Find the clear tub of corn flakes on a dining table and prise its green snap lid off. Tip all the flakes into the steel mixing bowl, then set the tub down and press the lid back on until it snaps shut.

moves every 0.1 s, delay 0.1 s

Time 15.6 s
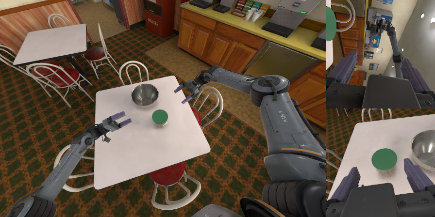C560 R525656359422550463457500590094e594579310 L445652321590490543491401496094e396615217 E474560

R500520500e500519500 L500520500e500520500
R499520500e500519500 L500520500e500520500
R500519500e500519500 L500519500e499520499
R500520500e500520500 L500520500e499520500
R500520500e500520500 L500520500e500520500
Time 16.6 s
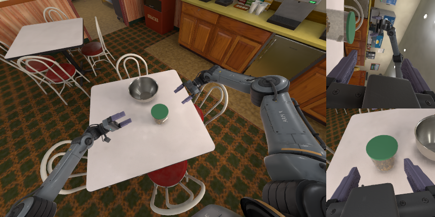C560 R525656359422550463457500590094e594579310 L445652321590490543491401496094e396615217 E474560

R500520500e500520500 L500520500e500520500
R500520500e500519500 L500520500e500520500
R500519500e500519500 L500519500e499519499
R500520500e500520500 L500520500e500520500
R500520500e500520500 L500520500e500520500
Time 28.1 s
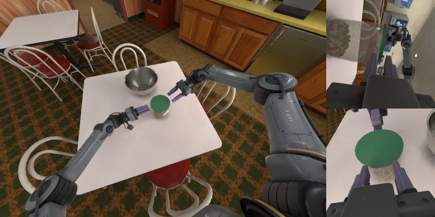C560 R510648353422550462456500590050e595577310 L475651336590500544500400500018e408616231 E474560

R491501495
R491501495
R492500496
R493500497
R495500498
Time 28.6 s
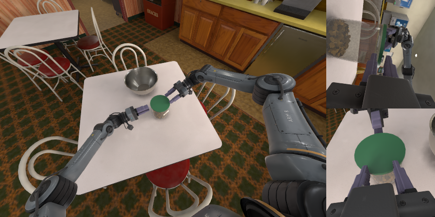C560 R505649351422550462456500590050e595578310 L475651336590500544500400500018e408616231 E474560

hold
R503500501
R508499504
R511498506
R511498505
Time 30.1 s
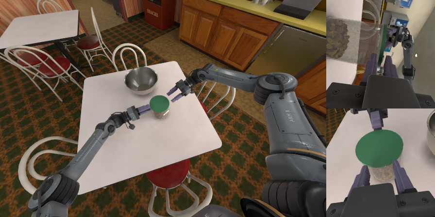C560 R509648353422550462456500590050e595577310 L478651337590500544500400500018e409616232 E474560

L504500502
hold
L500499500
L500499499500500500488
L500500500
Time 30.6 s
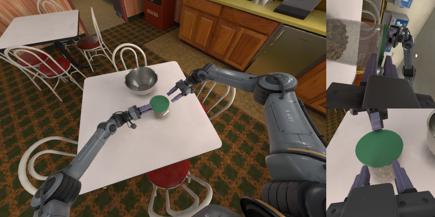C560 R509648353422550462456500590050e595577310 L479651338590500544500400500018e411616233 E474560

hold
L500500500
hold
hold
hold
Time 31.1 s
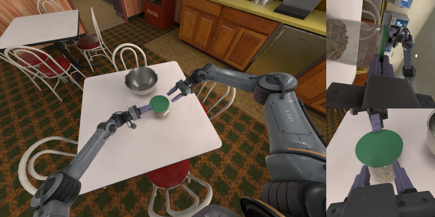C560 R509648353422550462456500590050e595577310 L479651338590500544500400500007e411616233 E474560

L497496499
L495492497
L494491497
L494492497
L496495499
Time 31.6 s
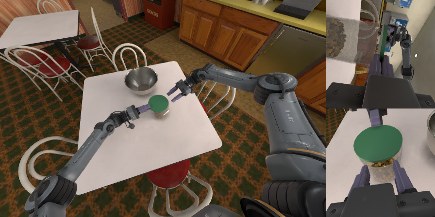C560 R509648353422550462456500590050e595577310 L477648337590500544500400500007e408615231 E474560

hold
L500499500
hold
R500500500500500500486 L499500499
R500498500 L495500496
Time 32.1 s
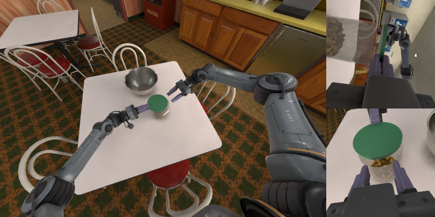C560 R509648353422550462456500590050e595577310 L476647336590500544500400500007e407615231 E474560

R500496501 L488499491
R497494501499503500500 L478497483
R493494502499506500500 L470496476e474494476
R486496504499512499500 L465496472
R479497507499518498500 L463496471
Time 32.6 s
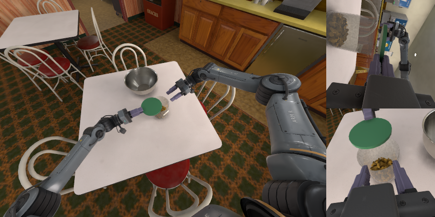C560 R507646354420550467462501593047e597577309 L465646328590500544500400500007e399614223 E474560

R477498509498521497500e514507494 L463496470
R476499509498523498500e512507495 L463496471
R476499509498523498500e508507496 L464495472
R479499508498521498500e505505496 L468495475
R484499506499515499500 L476497481
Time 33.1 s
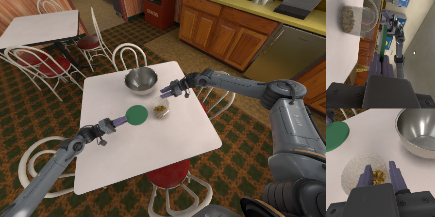C560 R494645358415553499502506600036e604581306 L445643312590500544500400500007e386609207 E474560

R491500504500510499500 L485498488
R496500502 L494499495
hold
R500500500500500500500
hold
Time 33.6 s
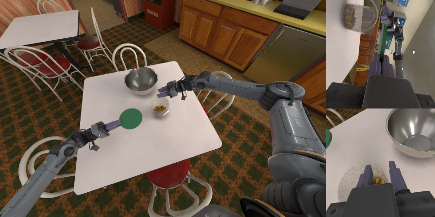C560 R490645360416554509515506599036e604583305 L439643308590500544500400500007e382607201 E474560

R500501500
R500508501
R500515501
R500520501
R501520501
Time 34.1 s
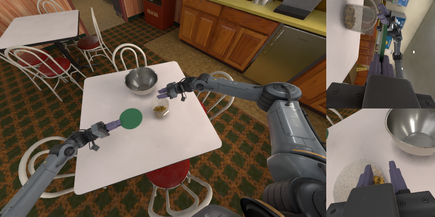C560 R490649360416554509515506599036e603584305 L439643308590500544500400500007e383607201 E474560

R500516500
R500510500
hold
hold
R500500501500500500464
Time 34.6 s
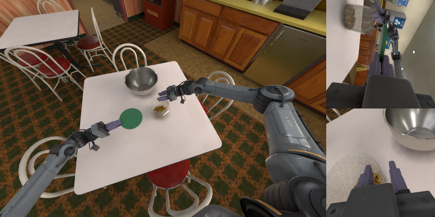C560 R490655360416554509515506599036e601588306 L439643308590500544500400500007e383607201 E474560

hold
R500500500
hold
hold
hold
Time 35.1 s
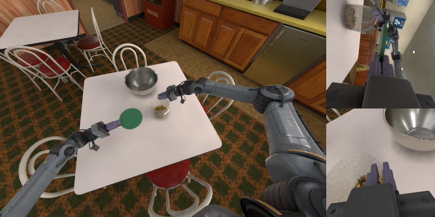C560 R490655360416554509515506599012e601588306 L439643308590500544500400500007e383607201 E474560

R500499500
R500494500
R500488500
R500485500
R500486500
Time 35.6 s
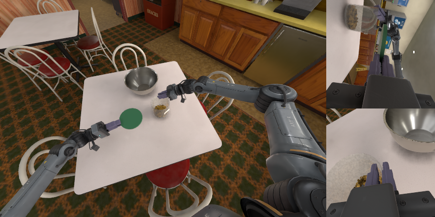C560 R491652360416554510515506599011e602586305 L439643308590500544500400500007e383607201 E474560

R500491500
hold
hold
hold
R500493501501500500500
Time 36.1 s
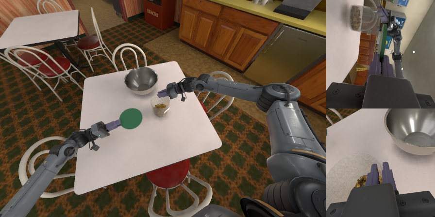C560 R491649360416554510515506599011e603585305 L439643308590500544500400500007e383607201 E474560

R500483501503500499500
R500469501506499499500e508483498
R500457502508498499500
R500447503510498498500
R499444505512498497500
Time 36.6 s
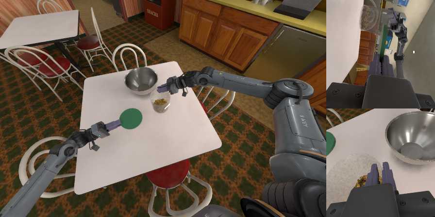C560 R491634361417554514514495599011e606579305 L439643308590500544500400500007e383607201 E474560

R494450514515498496500
R488460525517499495500e486480508 Le499500500
R480472537519500493500e472481513
R474481548522501491500e461484516
R471488554523501491500e454489516 L499500500
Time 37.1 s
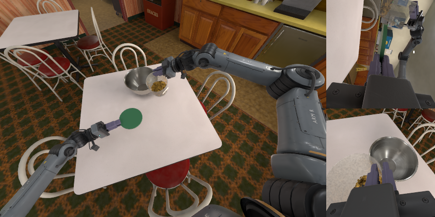C560 R484611374423556530509462592011e601567307 L439642308590500544500400500007e382607201 E474560

R471490557524501490500e449491514
R470490557524502490500e445492511
R470490556524502490500
R471492553524501490500
R472495547524501490500
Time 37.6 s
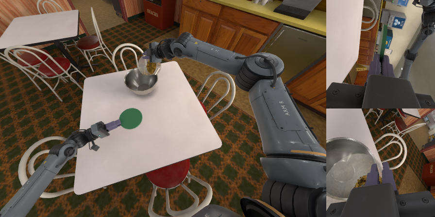C560 R468605405434550556499425566011e572563314 L439642308590500544500400500007e382607201 E474560

R475501533523500489500
R477508519521500488500
R481514505519499487500
R483518494517498487500
R487518490515497488500
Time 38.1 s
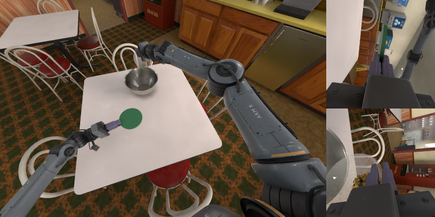C560 R456608417443538573478408532011e548567313 L439642308590500544500400500007e382607201 E474560

R489516489513496489500e494500498
R491514488512495490500
R492512488511495490500
R493511488511495490500
R493511488511495491500
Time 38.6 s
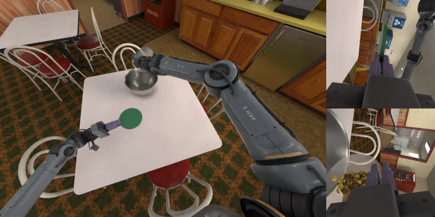C560 R450615411444532577458410507011e545568312 L439642308590500544500400500007e382607201 E474560

R494512489511495491500e502507500
R495513489511496490500e503511501
R496512489511496490500e503511501 Le501500500
R496512489512496491500e503511500
R496512489512496491500e501510500
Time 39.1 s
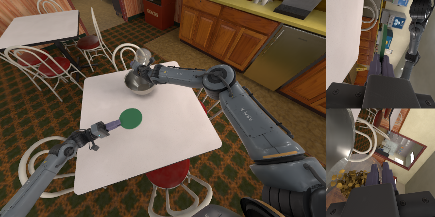C560 R447622404443526578442420484011e546572313 L439643308590500544500400500007e382607201 E474560

R497512489511496491500e499507500
R497512490511497490500e498506499
R498511492512497490500e498508499
R499511491512497491500e500512500
R500509492512497491500e501512500
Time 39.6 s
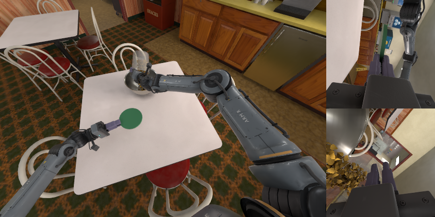C560 R445629399442519579430438464011e546576312 L439642308590500544500400500007e382608201 E474560

R500510493512498491500e499512499
R501510493512498491500e498510499
R500509493510498491500e500510499
R500508495509498493500e501511498
R500505497507498495500e501510499
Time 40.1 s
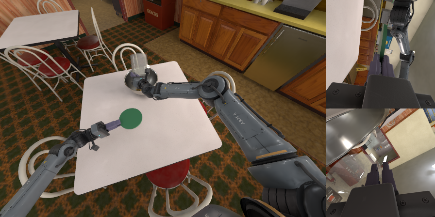C560 R446634395442512580423459451011e546582312 L439642308590500544500400500007e383607201 E474560

R500504497504499497500e501506499
R500501499502500499500e500501499
Re499502500
hold
hold
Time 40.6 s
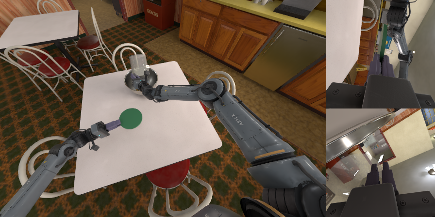C560 R446635394441510580422465448011e546585311 L439642308590500544500400500007e382607201 E474560

hold
R500496502496501503500
R500492506492502506500
R499486511486503512500
R500481514480504517500
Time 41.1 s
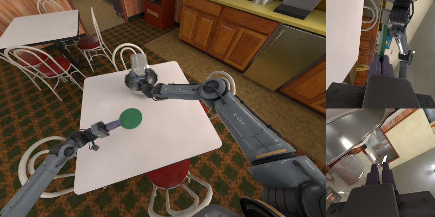C560 R445633395442513580424455453011e547585312 L439642308590500544500400500007e382607201 E474560

R502477517477505519500
R504476519477506519500
R506475522477507519500
R508474523477508519500
R512474524478509520500
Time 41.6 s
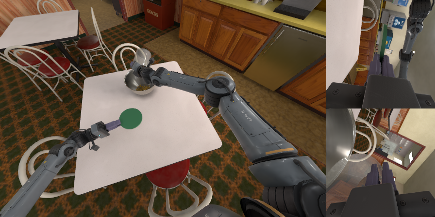C560 R448621406443527578446417490011e551584313 L439642308590500544500400500007e382607201 E474560

R514475524478509520500
R517475522477508519500
R519474518477507518500
R523477507477505517500e511486504
R526484493476503516500e527489505
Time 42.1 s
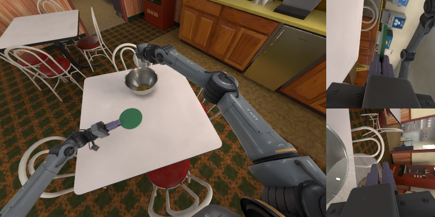C560 R457607417442540571482409536011e550579313 L439642308590500544500400500007e383607201 E474560

R529494475476501514500
R529504458476500512500
R529509447477499510500
R529511444477498509500
R529511443476498509500
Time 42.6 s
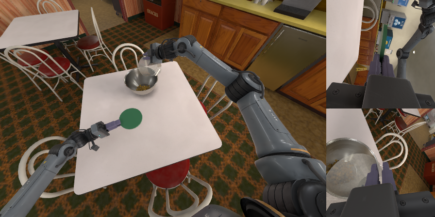C560 R472606397432552551504433574011e573581314 L439642308590500544500400500007e382607201 E474560

R529511443476498510500e548513487
R529512443477498510500e548512484
R527514445477498509500
R522523455479499508500
R515534468481499507500
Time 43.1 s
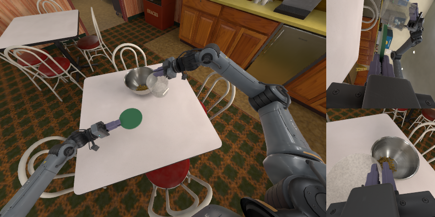C560 R488612368421555525511473596011e599588307 L439642308590500544500400500007e382607201 E474560

R507548481484500505500
R501557492487502503500
R499559496488502502500
R499554498490501501500
R500544499493501501500
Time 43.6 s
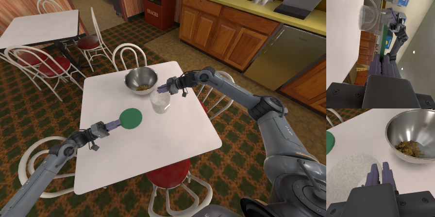C560 R491641360417554512514501599011e604600301 L439642308590500544500400500007e382607201 E474560

R500533500496501501500
R500522500
R500513500
R500506500
R500504500
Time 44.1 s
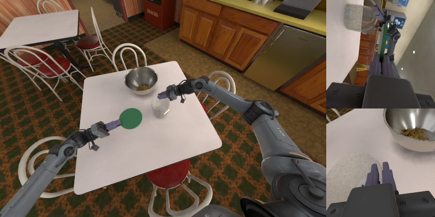C560 R490655360416554510515506599011e601606299 L439642308590500544500400500007e382607201 E474560

R500502500499500500500
hold
hold
hold
R500501499500500500523
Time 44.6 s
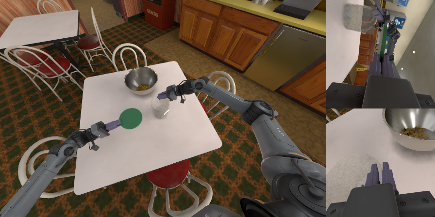C560 R490655360416554510515506599011e600606299 L439642308590500544500400500007e382607201 E474560

hold
hold
hold
hold
hold
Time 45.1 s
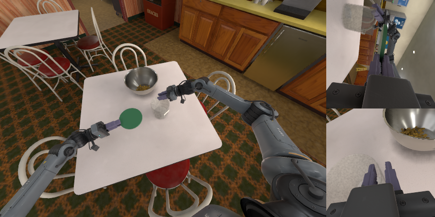C560 R491655360416554510515506599028e600607299 L439642308590500544500400500007e382607201 E474560

hold
hold
R500496500 L503500503
R500491500e502493502 L507501507
R501482500500500499466 L515501514
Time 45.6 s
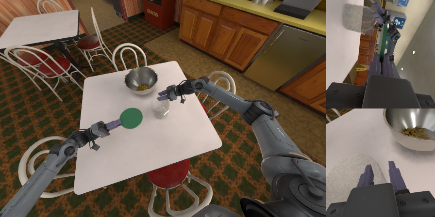C560 R490654360416554510515506599034e600606299 L440642309590500544500400500007e383608201 E474560

R501473498500500498500 L523502522
R502472492500500494500 L530503528
R502474484500500489500 L533504531
R502478478501499486500 L534504532
R502482475501499485500 L533503531
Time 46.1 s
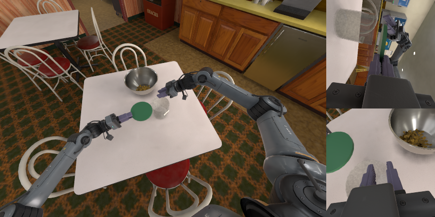C560 R491641355423563510516504599019e603600301 L455644322590500544500400500007e390611214 E474560

R502487478500499487500 L532503528e522502528
R502491484500499490500 L530504523
R501495491500500494500 L527504519
R500498496 L524504514
R500500499 L519503510
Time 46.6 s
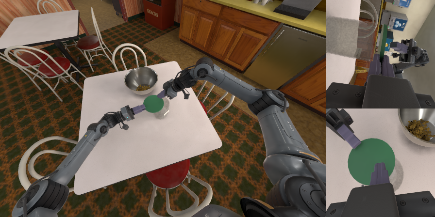C560 R492635346436576510516501599000e601593305 L472646336590500544500400500007e403613229 E474560

L513503506
L507501503
hold
hold
hold
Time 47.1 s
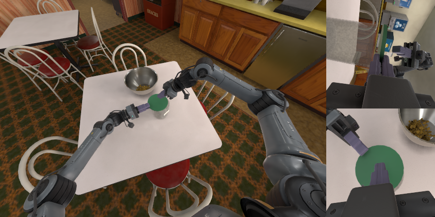C560 R492635346436576510516501599000e600593305 L477647338590500544500400500007e408614232 E474560

R500503500 L503503501
R501506500 L506507502
R502509499 L508507502
R501510500 L507505502
R500511500 L506503502
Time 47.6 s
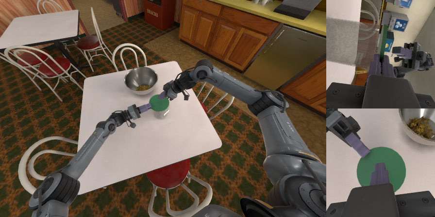C560 R492638346436576510516501599000e601594304 L479649339590500544500400500007e410615233 E474560

R501511500 L504502502
R502509499 L502502502
R501507500 L501502501
R500504500
hold
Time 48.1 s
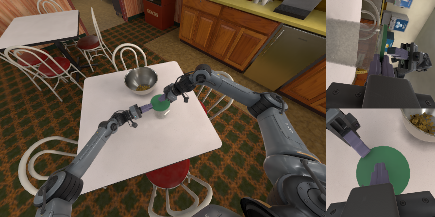C560 R493643346436576510516501599000e601596303 L481651339590500544500400500007e412616234 E474560

hold
hold
L500500500500500500512
hold
hold
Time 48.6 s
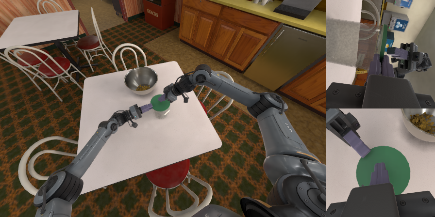C560 R493643346436576510516501599000e601596303 L481651339590500544500400500007e412616234 E474560

hold
hold
hold
hold
hold
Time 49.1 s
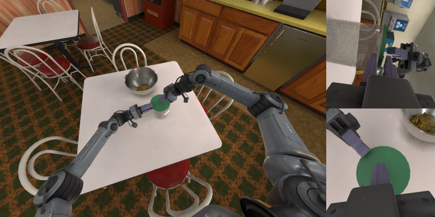C560 R493643346436576510516501599000e601596303 L481651339590500544500400500019e412616234 E474560

hold
hold
R500504500
R499508500
R499510499
